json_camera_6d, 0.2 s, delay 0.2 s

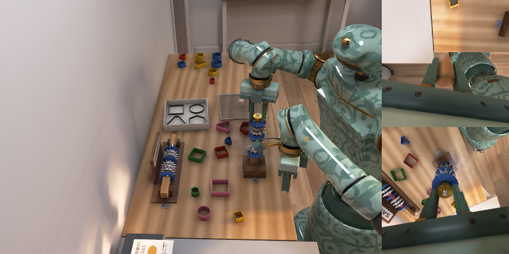R 217 -36 1146, 6 79 61, 93 18 -32, 28. L 264 153 979, 6 78 62, 29 -61 74, 27. Base. Camera 937, -6 -79 -61
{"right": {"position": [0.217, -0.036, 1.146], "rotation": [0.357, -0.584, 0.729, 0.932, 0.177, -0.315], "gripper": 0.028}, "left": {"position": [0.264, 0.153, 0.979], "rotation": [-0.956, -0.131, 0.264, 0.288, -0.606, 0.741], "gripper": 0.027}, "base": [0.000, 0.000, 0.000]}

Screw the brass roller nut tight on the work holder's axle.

{"right": {"position": [0.217, -0.036, 1.146], "rotation": [-0.332, -0.558, 0.761, 0.942, -0.247, 0.230], "gripper": 0.038}, "left": {"position": [0.264, 0.152, 0.979], "rotation": [-0.956, -0.131, 0.264, 0.288, -0.606, 0.742], "gripper": 0.000}, "base": [0.000, 0.000, 0.000]}
